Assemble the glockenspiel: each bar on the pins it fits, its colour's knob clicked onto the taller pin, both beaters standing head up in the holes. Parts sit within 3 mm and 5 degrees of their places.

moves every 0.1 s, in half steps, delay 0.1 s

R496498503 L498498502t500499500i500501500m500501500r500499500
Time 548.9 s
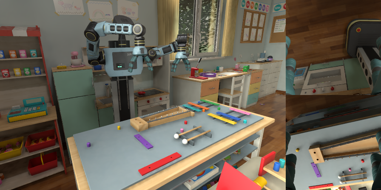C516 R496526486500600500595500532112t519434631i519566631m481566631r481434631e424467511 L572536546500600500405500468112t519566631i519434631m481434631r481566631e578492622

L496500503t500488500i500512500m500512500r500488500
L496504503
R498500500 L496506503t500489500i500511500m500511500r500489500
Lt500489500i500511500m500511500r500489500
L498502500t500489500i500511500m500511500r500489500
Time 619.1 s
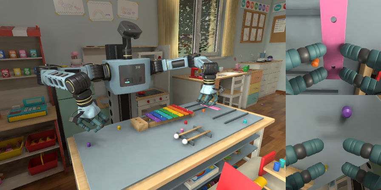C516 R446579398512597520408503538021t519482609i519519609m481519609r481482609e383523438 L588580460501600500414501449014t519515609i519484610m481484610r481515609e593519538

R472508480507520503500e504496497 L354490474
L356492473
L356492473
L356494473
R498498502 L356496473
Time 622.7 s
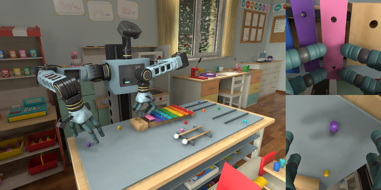C516 R441580394513597523412500548109t519437632i519562632m481562632r481438632e383523439 L500583443500600500414500449015t519515609i519484610m481484610r481515610e557516493

hold
Rt500511500i500489500m500489500r500512500 L500500502502500500500
Rt500512500i500488500m500488500 L500502502
Rt500512500i500489500m500489500r500512500 L500506502
Rt500511499i500490499m500490499r500511499 L500512502
Rt500511500i500490500m500490500r500511500 L500516502
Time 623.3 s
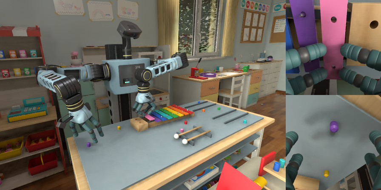C516 R441580394513597523412500548093t519446631i519555632m481555632r481446631e383523439 L500583443500600501414501449015t519515609i519484610m481484610r481515610e557516492

Rt500512500i500489500m500490500r500511500 L500518502
Rt500512500i500489500m500489500r500512500 L500516502
Rt500512500i500489500m500489500r500512500 L500514502
Rt500512500i500489500m500489500r500512500
Rt500512500i500489500m500489500r500512500
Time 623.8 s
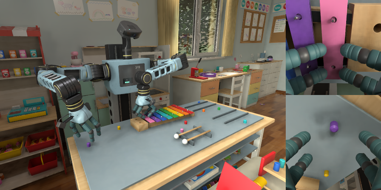C516 R441580394513597523412500548058t519465631i519539631m481539632r481463631e383523439 L500587442500600501414501449015t519515609i519484610m481484610r481515610e557518492

Rt500512500i500488500m500488500r500512500
Rt500505500i500488500m500488500r500511500 L503500504
Rt500505500i500489500m500489500r500506500
Ri500494500m500494500r500505500
Rt500503500i500496499m500496499r500504499 Lt500495497i500510492m500509494r500492494
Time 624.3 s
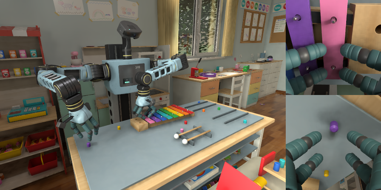C516 R441580394513597523412500548032t519477631i519525632m481525632r481477631e383523439 L500587442500600501414501449015t519515609i519484610m481484610r481515610e557518492

Ri500497499m500497499r500502499 Lt500498499i500503497m500503498r500497498
Ri500499500m500498500r500501500 L500496502t500501500i500499500m500499500r500501500
Rm500499500 L500488502500498500500t500503500i500496500m500496500r500503500
L501478504500494500500
L505476507498484500500i500497500m500497500r500503500
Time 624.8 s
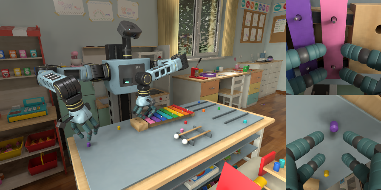C516 R441580394513597523412500548025t519480631i519521631m481520631r481480631e383523439 L500587442500600501414501449016t519516609i519484609m481484609r481516609e557518492

L512480512498472500500i500499500m500499500
L528484522498454498500
L546486535498440498500
L567486548498426498500
L583486561496418499500
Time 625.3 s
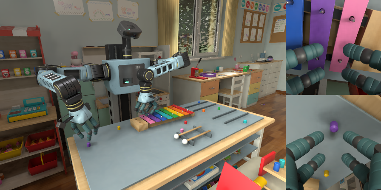C516 R441581394513596523412500548025t519480631i519521631m481520631r481480631e383523439 L505583446501600500431500427021t519518609i519481610m481481610r481519610e564513497

L595488569496412499500e577468574
L602488576496410499500
L607490582496410501500
L611490583496410501500
L614492586496410501500
